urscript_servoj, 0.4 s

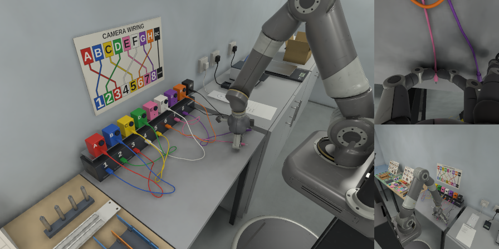R joints -15 28 -8 133 -18 30 73, 419 10 856, -8 -15 -99, 45 -89 10, 4, tips 0 -16 157, 30 120 161, 0 11 160, -30 120 161. Torso joints 773. Base. Camera 1 725 1558, 59 -54 -60, -67 -75 1
servoj([-0.2671, 0.4810, -0.1413, 2.3142, -0.3056, 0.5300, 1.2744])
rq_move(249)
set_thumb([0.000, -0.016, 0.157])
set_index([0.030, 0.120, 0.161])
set_middle([0.000, 0.011, 0.160])
set_ring([-0.030, 0.120, 0.161])
set_torso([0.773])
set_base([0.000, 0.000, 0.0000])

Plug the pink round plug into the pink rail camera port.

servoj([-0.2706, 0.4311, -0.1443, 2.3167, -0.3180, 0.5847, 1.2524])
rq_move(255)
set_thumb([0.000, -0.012, 0.156])
set_index([0.030, 0.112, 0.167])
set_middle([0.000, 0.004, 0.157])
set_ring([-0.030, 0.112, 0.167])
set_base([0.000, 0.000, -0.0001])
